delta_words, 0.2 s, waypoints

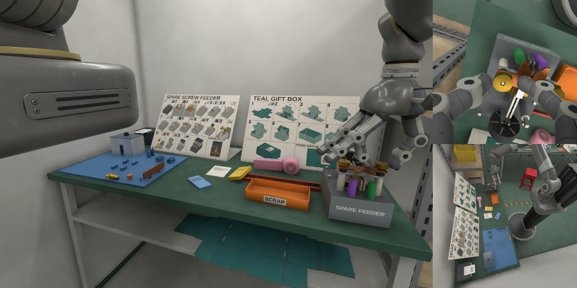R 371 177 475, 0 100 0, -100 0 9, 31, tips 0 -29 176, 30 125 157, 0 26 178, -30 123 159. Base. Camera 1130, 0 27 96, 100 1 0

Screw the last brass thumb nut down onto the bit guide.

R right 2 near 1 ccw 12 close 1t500501500i500500500m500499500r500503498 B500500500
